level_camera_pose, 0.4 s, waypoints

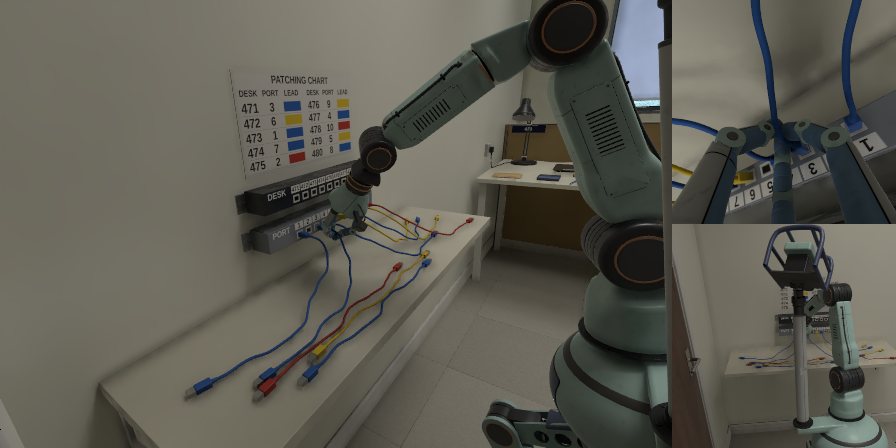R -27 302 794, -42 84 35, -86 -49 13, 0, tips 0 -10 147, 4 1 142, -8 3 147. Base. Camera 413, -2 33 94, 100 6 0
R493576448458584535414451513000t500500500i500500500m500500500 B500500500

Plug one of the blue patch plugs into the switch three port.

R492574448457583535414451512000t500501500i494497496m505506498
